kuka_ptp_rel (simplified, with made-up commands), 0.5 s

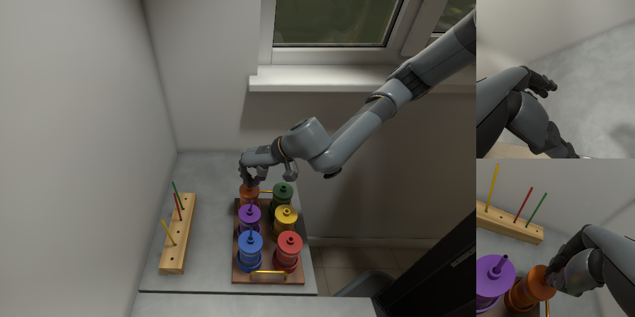R joints -22 35 -9 110 -12 -68 79, 410 -456 172, 4 -6 -100, 57 -82 7, 0, tips 16 41 124, 24 52 124, 6 53 124, -13 41 63. L joints -6 11 -40 130 -18 -89 36, 430 85 303, 0 0 -100, -100 0 0, 96, tips 17 13 122, 29 -106 123, 6 -107 125, -18 -107 121. Torso joints 886. Base. Camera 661 -81 686, -35 -64 -69, -87 49 -1

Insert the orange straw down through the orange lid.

R: GRIP(18.1)
R: SET_thumb({thumb_x 0.0, thumb_y -7.0, thumb_z 0.4})
R: SET_index({index_x 1.1, index_y 9.7, index_z -0.4})
R: SET_middle({middle_x 0.0, middle_y 9.1, middle_z 0.1})
R: SET_ring({ring_x 0.0, ring_y -0.9, ring_z 2.2})
